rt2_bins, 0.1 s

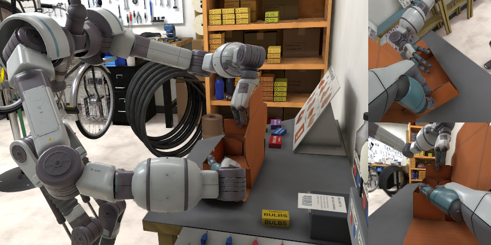R 670 -115 0, -47 41 -78, 21 91 35, 17, tips 89 108 107, 41 141 146, 8 150 155. L 700 118 137, 0 25 -97, 0 97 25, 0, tips 22 -45 154, 25 -62 154, 9 -56 79. Base. Camera 993 -1142 591, -36 87 -32, 93 37 -6

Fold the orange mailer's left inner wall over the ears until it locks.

0 128 128 128 128 128 128 212 128 128 128 128 128 128 128 128 128 128 131 129 124 128 127 255 128 133 129 128 125 129 128 128 128 128 128 128
